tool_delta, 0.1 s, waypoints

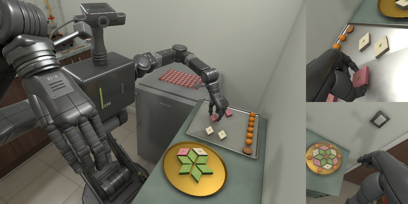R -120 256 237, 0 100 0, 75 0 -66, 96, tips 15 -12 123, 21 106 124, 4 106 125, -13 107 122, -28 104 102. L 343 620 764, 0 100 -1, -51 0 86, 19, tips 15 -22 124, 15 -69 126, 7 -44 69, -10 -41 61, -21 -40 55. Base. Camera 655, 1 57 82, 100 -2 0

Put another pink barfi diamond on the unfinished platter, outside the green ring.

R500500500500500500500 L531469472500499489486t500493499i501507499m500500498r500499499l500500499 B500500500
